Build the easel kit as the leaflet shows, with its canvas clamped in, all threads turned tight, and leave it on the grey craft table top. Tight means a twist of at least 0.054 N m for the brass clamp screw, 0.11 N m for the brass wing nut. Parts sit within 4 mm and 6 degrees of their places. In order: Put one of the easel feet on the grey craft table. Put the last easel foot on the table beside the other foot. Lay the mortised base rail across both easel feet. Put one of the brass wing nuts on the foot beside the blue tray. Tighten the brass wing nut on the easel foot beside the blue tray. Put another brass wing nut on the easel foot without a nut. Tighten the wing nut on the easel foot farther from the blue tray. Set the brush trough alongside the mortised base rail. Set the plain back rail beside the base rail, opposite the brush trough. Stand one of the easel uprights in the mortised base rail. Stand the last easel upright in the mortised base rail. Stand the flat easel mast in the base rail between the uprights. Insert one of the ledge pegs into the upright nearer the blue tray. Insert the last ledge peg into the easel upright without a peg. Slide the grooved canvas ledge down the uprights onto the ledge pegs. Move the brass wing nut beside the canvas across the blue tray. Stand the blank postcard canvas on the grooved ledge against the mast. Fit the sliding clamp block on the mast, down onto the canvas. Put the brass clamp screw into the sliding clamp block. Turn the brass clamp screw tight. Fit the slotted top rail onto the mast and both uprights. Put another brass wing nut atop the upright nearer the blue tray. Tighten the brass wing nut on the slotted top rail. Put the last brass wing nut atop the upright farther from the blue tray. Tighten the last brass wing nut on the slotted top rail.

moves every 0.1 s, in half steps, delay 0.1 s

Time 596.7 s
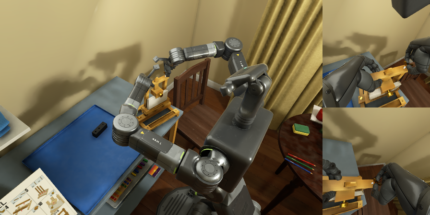C546 R519706518500600501484499599002t518534606i519557608m506545562r490543556l478542551e601655513 L497710500549577541564501423020t516471624i524436625m507436625r490460561l479460555e474669383

Lr500499497l500500498
Lt502474490i498512496l500499498
Lm499512495r500499497l500499498
R500498497500500497500
R499502499497500494500
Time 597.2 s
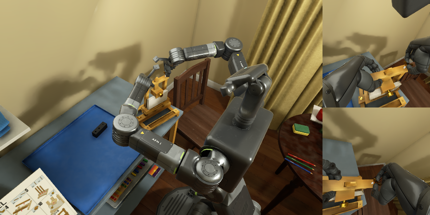C546 R519706518500600500484499599002t518534606i519557608m506545562r490543556l478542551e601655513 L497710500549577541563501423020t516471624i524436625m507436625r490458557l479459552e474669384

R499506501494502492500 Lr499499499l500499499
R499504501495502493500
hold
hold
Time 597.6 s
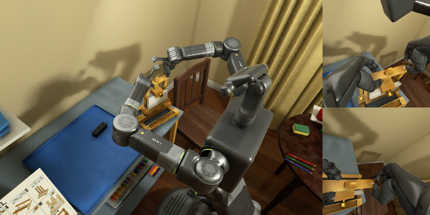C546 R519707519505600497485503599002t518534606i519557608m506545562r490543556l478542551e598655512 L497710501549577541563501423020t516471624i524436625m506436625r490457556l478458551e474669384

hold
R500502500
R500506500
R500508500
R500506497
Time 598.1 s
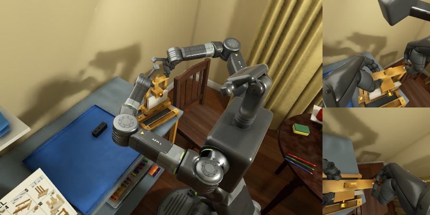C546 R519708519505600498485503599002t518534606i519557608m506545562r490543556l478542551e598656513 L497710500549577541563501423020t516471624i524436625m506436625r490457556l478458551e474669384

hold
R500500497 Lt501474490r500499499
hold
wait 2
R500502497
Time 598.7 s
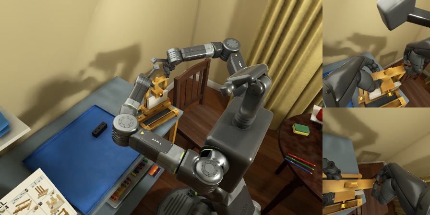C546 R519709519505600498485503599002t518534606i519557608m506545562r490543556l478542551e598656513 L497710500549577541563501423020t516471624i524436625m506436625r490457556l478458551e474669384

R500506497
hold
R501500496501500501500
hold
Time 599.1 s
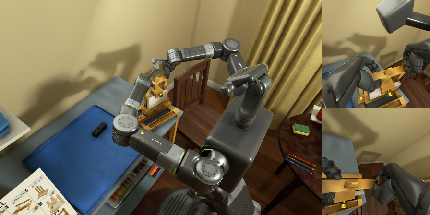C546 R519710519504600498485503599002t518534607i519557607m506545562r490543556l478542551e598656513 L497710500549577541563501423020t516471624i524436625m506436625r490457556l478458551e474669384

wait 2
Rt500502499i500498499
Rt500501500i500499500 Lt500474490
Rt500499500i500501500
Rt500498500i500502500
Rt500497500i500503500
Rt500497500i500503500
Rt500497500i499505500m500499504r500499502l500499503
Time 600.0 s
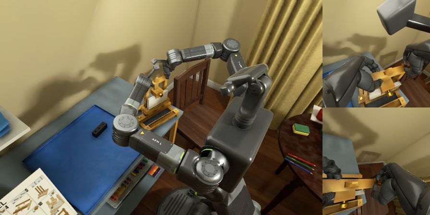C546 R519710519504600498485502599005t518532607i518559607m506545562r490543556l478542551e598657513 L497710500549577541563501423020t516471624i524436625m506436625r490457556l478458551e474669384

Rt500499500m500499506r500498506
Rm500500506r500500505l501498506
Ri500501500m500500506r500499503l500499503
R501492499m500500506r500500502l500500503
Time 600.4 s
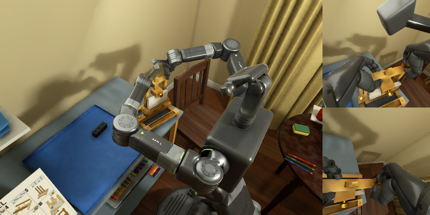C546 R519710519504600498485502599010t518529607i518564607m506544567r490541560l478541554e598657513 L497710500549577541563501423020t516471624i524436625m506436625r490457556l478458551e474669384

R501480499r500500502l500500502
R500468497r500500502
R500462497m500500501r500500502
R500462497r500500502l501500501e497480494
